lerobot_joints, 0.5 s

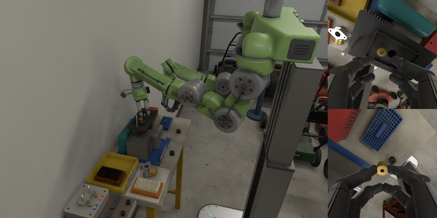R joints 3 -27 87 47 128 147 -100, 447 -186 1013, -10 13 -99, -77 -64 -1, 13, tips 18 -14 146, 18 15 146, -18 5 143, -18 -5 143. L joints -18 16 80 10 126 148 -105, 535 25 1105, -15 -7 -99, 44 -90 -1, 28, tips 18 22 147, 18 -22 146, -18 -22 146, -18 21 147. Torso joints 827. Base. Camera 156 1040 1771, 23 -83 -51, -96 -27 0
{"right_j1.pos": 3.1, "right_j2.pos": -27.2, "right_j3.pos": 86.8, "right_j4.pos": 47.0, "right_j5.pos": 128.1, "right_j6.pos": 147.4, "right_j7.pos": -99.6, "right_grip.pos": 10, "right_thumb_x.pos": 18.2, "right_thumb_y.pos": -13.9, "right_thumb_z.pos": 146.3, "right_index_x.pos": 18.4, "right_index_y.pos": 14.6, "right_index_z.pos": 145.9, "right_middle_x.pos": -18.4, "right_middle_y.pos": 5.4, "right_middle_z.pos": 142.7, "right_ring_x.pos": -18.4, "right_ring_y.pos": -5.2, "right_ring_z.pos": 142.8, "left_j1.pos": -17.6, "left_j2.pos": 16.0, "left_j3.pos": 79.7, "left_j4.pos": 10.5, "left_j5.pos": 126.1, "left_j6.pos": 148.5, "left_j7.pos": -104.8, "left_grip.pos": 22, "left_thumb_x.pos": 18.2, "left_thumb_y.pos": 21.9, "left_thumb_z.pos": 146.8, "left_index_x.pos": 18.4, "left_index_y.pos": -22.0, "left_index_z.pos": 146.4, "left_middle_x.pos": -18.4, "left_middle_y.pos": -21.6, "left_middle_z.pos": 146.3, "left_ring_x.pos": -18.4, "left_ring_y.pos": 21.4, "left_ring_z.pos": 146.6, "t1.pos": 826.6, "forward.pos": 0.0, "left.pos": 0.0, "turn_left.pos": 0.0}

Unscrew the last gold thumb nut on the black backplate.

{"right_j1.pos": 10.3, "right_j2.pos": -35.7, "right_j3.pos": 76.5, "right_j4.pos": 55.8, "right_j5.pos": 136.9, "right_j6.pos": 131.3, "right_j7.pos": -106.4, "right_grip.pos": 0, "right_thumb_x.pos": 18.3, "right_thumb_y.pos": 4.1, "right_thumb_z.pos": 138.5, "right_index_x.pos": 18.4, "right_index_y.pos": -10.8, "right_index_z.pos": 134.2, "right_middle_x.pos": -18.4, "right_middle_y.pos": -10.5, "right_middle_z.pos": 134.3, "right_ring_x.pos": -18.4, "right_ring_y.pos": 10.9, "right_ring_z.pos": 134.1, "left_j1.pos": -17.4, "left_j2.pos": 14.8, "left_j3.pos": 78.0, "left_j4.pos": 12.9, "left_j5.pos": 127.6, "left_j6.pos": 146.7, "left_j7.pos": -103.4, "left_grip.pos": 23, "left_thumb_x.pos": 18.2, "left_thumb_y.pos": 21.9, "left_thumb_z.pos": 146.9, "left_index_x.pos": 18.4, "left_index_y.pos": -22.4, "left_index_z.pos": 147.0, "left_middle_x.pos": -18.4, "left_middle_y.pos": -21.7, "left_middle_z.pos": 146.6, "left_ring_x.pos": -18.4, "left_ring_y.pos": 21.7, "left_ring_z.pos": 146.7, "t1.pos": 826.9, "forward.pos": 0.1, "left.pos": -0.2, "turn_left.pos": 0.0}
